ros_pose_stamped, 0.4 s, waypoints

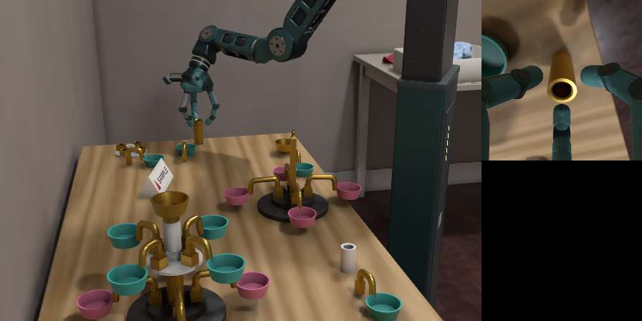R 549 -28 76, 0 0 -100, -30 -95 0, 42, tips 0 -29 152, 25 15 152, -25 15 153. Base. Camera -359 1557 598, 41 -85 -34, -90 -43 -2
pose: {position: {x: 0.5492, y: -0.0283, z: 0.0765}, orientation: {x: -0.988, y: 0.152, z: -0.001, w: 0.001}}
gripper: {position: 0.0417}
thumb: {thumb_x: 0.0000, thumb_y: -0.0290, thumb_z: 0.1523}
index: {index_x: 0.0252, index_y: 0.0146, index_z: 0.1523}
middle: {middle_x: -0.0254, middle_y: 0.0146, middle_z: 0.1529}
base: {forward: 0.0000, left: 0.0000, turn_left: 0.000}

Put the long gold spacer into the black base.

pose: {position: {x: 0.5490, y: -0.0284, z: 0.0752}, orientation: {x: -0.988, y: 0.152, z: -0.001, w: 0.001}}
gripper: {position: 0.0294}
thumb: {thumb_x: 0.0000, thumb_y: -0.0210, thumb_z: 0.1523}
index: {index_x: 0.0187, index_y: 0.0105, index_z: 0.1523}
middle: {middle_x: -0.0169, middle_y: 0.0102, middle_z: 0.1519}
